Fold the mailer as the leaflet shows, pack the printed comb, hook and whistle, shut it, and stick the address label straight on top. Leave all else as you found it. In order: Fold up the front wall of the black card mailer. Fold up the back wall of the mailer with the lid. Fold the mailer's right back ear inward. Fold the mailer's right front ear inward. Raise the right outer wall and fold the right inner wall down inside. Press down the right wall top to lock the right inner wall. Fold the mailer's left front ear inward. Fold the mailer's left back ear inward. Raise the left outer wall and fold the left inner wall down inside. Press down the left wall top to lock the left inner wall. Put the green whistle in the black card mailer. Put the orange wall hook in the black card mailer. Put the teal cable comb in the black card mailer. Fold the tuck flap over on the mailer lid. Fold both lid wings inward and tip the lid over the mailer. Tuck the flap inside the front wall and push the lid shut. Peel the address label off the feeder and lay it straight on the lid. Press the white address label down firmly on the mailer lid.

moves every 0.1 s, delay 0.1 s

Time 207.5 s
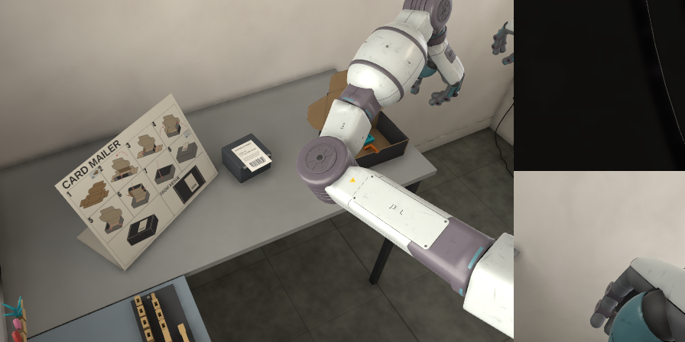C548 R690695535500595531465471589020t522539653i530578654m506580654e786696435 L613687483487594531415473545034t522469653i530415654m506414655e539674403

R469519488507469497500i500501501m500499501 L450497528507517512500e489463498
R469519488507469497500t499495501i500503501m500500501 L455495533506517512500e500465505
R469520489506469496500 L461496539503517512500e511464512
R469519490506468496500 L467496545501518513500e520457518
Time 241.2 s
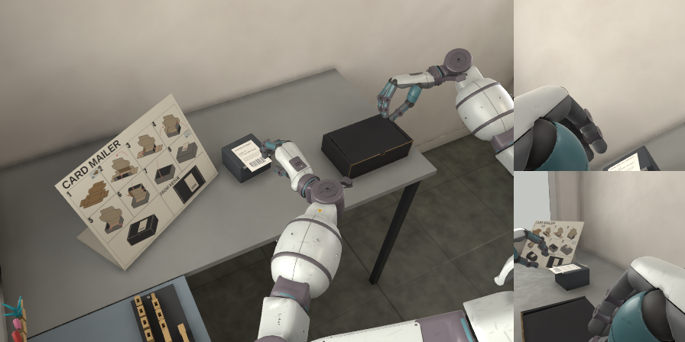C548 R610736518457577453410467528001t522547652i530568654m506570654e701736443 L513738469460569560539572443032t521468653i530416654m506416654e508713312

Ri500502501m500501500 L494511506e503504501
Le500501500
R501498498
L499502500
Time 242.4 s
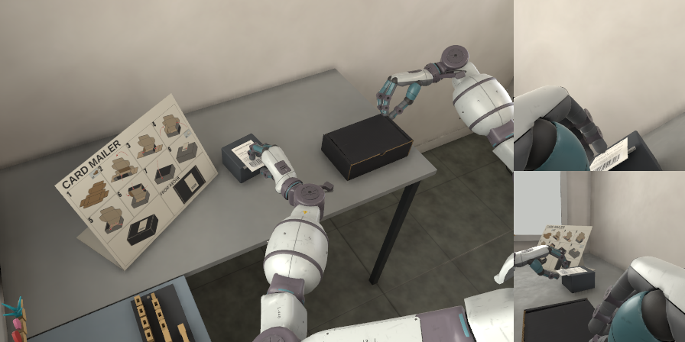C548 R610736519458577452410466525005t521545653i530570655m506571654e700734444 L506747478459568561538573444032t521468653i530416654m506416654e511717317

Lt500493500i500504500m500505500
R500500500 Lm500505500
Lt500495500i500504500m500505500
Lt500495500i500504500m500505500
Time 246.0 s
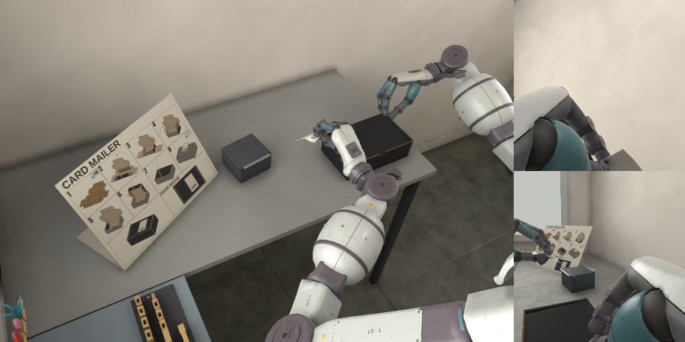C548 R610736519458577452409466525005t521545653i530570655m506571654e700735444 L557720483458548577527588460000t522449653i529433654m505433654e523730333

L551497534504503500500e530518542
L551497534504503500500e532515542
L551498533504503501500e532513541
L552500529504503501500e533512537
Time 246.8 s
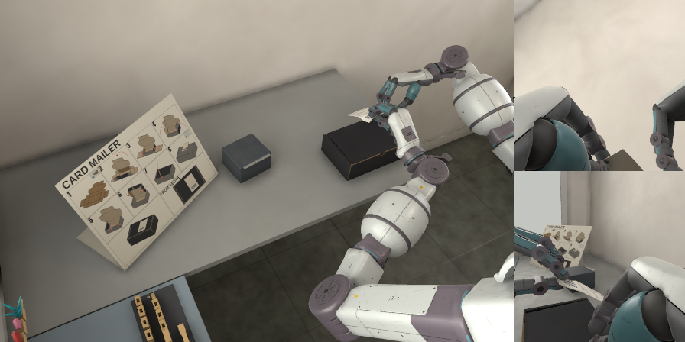C548 R610736519457577452410466525005t521545653i530570655m506571654e700735444 L598722499463540584523591467000t522449653i529433654m506433654e549743358

hold
hold
hold
hold
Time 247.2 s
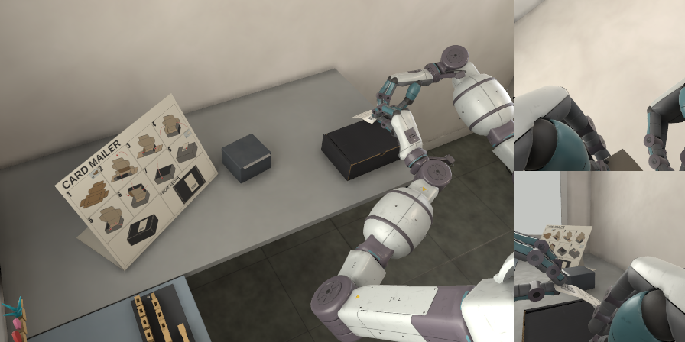C548 R610736519458577452410466525005t521545653i530570655m506571654e700735444 L598722500463540584523591467000t521449653i529433654m506433654e549743357

R504500502500499500500 L504508499499500502500
R508501505 L507516499498500503500
R510502507 L509521499498500504500
R509502507 L509519499498499504500e505503500
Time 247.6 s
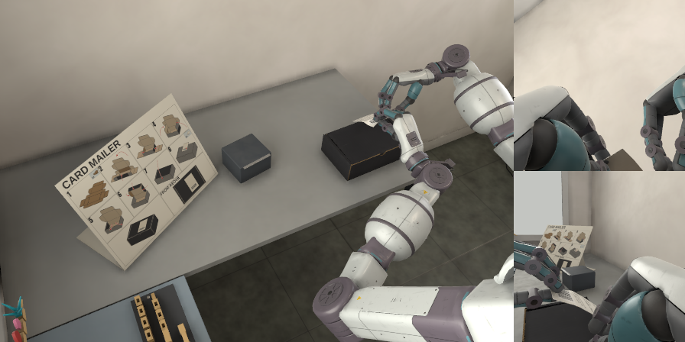C548 R613737520458577452409466524005t521545653i530570655m506571654e701734445 L600728499462540583520592465000t521449653i529433654m506433654e551744357

R505500504 L507517498
R500500500 L504514497499500500500
R489503495 L501514496496500498500
R478505491 L500511497492500496500
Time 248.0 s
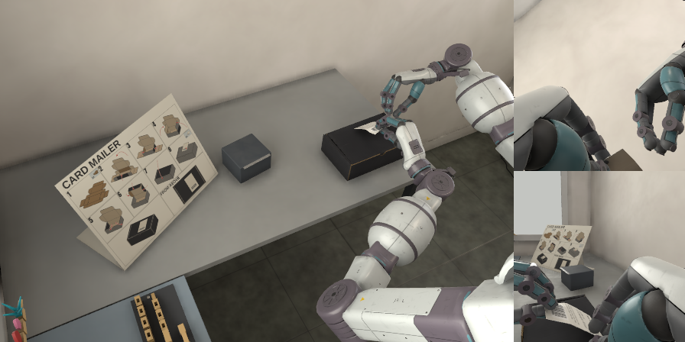C548 R613737521458577452409466524005t521545653i530570655m506571654e701733445 L602734498461542582519591462000t521449653i529433654m506433654e552746356

R472506488 L500510498488500494500
R472507488 L500510499486500493500e499498503
R473509488 L501509499485500492500e499497506
R476510489 L501509499485500493500e500497506
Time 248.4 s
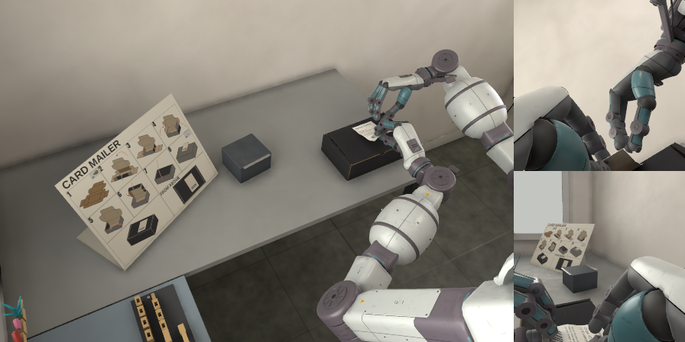C548 R601740516458577452409466524005t521545653i530570655m506571654e695735443 L602740497465560572527580446000t521449653i529433654m506433654e552745356

R485511493 L501506499490500495500
R495510497501500501500
R500511499
R500510499
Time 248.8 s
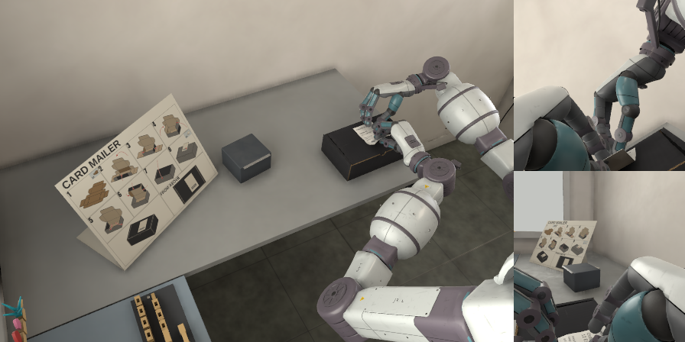C548 R597745514458577452409465524005t521546653i530570655m506571654e693737441 L603741496468568566530573439000t521449653i529433654m506433654e553745357

R499505500
R499504500
Rt499498500
Rm500501501
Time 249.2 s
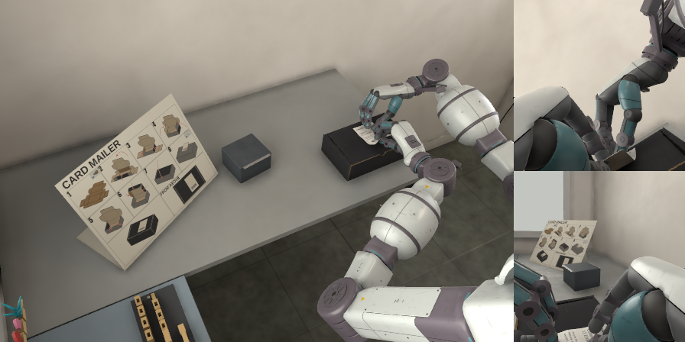C548 R597745514457577453410465524003t522547653i530570655m506570654e693737441 L603741496468568566530573439000t521449653i529433654m506433654e553745357

Rt499497500
hold
hold
Rt499497501m499501502
Rm499502502 L499501500
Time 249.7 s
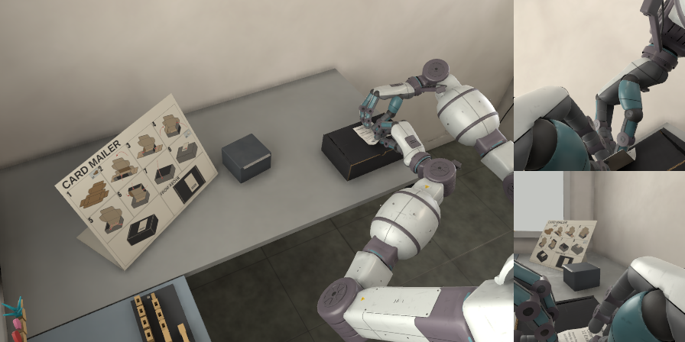C548 R597745514457577453410464524004t522546653i530570655m506570654e693737440 L603741496468568566530573439000t521449653i529433654m506433654e553745357

hold
hold
Rt499497501 L499500501
L499499502498500499500t500497499i500503499m500502499
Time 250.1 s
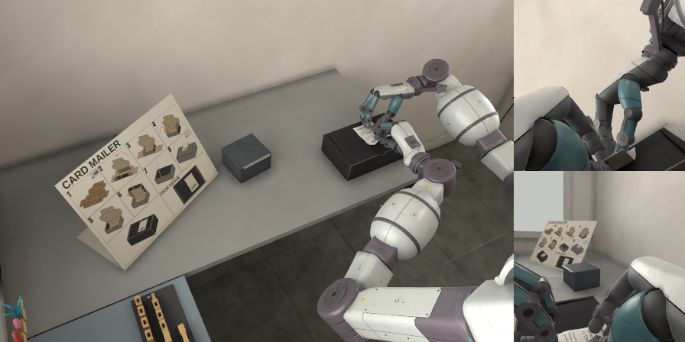C548 R597745514457577453410464524004t522546653i530570655m506570654e693737441 L603741496468568566530574439000t521449653i529433654m506433654e553745357

Rm500503502 L499499503494500497500t499500500i500500501m500501500
L498498503492500496500t500501500i500499500m500499500
L498497504491500495500
Rt498496501 L498497504490500495500t500499500e498493512
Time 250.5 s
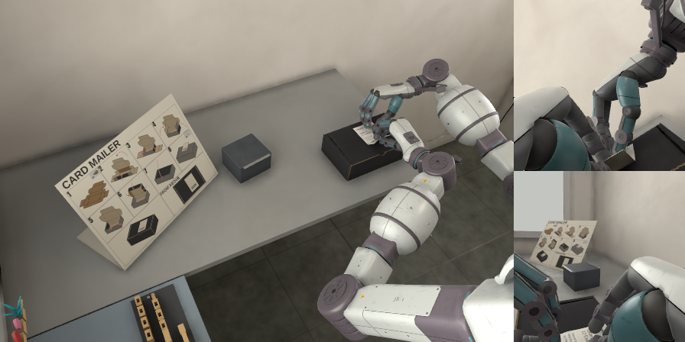C548 R597745514457577453410464524004t522546653i530570655m506570655e693737441 L602741497472576559533565432000t522451653i529432654m506432654e553744360

L498498504489500495500t499500500e498492513
Rm500503501 L498499503489500494500t500503500i500497500m500497500e500493513
L498499503488500494500t499509500i500493500m500493500
Rt498495501m500503501 L499500502488500494500t500505500i500497500m500497500
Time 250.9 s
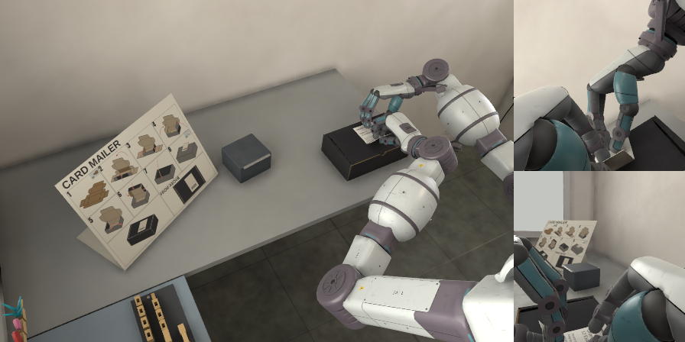C548 R597745514457577453410465524004t522546653i530570655m506571655e693737441 L602741498478586545538550422004t522454653i530429654m506429654e553741366

L499499502488500494500t499507500i500496500m500496500
Rt497495501 L500499501489500494500
L500499500489500495500t499508499i500494500m500494500
R500502499 L501499497490500495500t499506500i500496501m500497500e502493512
